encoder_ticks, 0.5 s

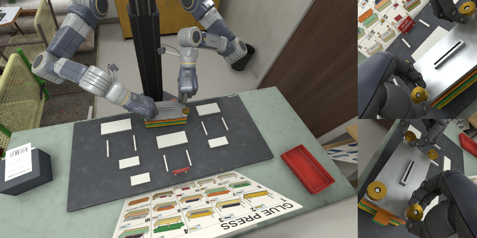R joints 38 66 -69 86 88 -80 -42, 493 -87 104, 0 0 -100, 13 99 0, 18, tips 14 29 124, 24 63 125, 5 61 125, -10 42 57, -22 41 52. L joints 38 57 -78 120 34 -93 50, 439 76 105, 0 0 -100, -97 24 0, 18, tips 15 -27 124, 23 -60 125, 6 -62 125, -9 -40 58, -21 -39 53. Torso joints 544. Base. Camera 870 -79 654, -51 18 -84, 25 97 5
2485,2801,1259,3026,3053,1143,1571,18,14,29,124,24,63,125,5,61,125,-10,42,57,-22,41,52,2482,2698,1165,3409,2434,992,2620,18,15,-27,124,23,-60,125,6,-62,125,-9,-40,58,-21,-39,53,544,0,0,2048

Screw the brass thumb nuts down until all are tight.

2524,2787,1234,3110,2959,1205,1771,3,19,60,112,22,47,120,6,50,119,-10,43,56,-22,42,51,2573,2755,1207,3238,2933,1183,1820,3,17,-56,114,22,-46,120,5,-49,120,-10,-41,56,-21,-41,51,544,0,0,2048
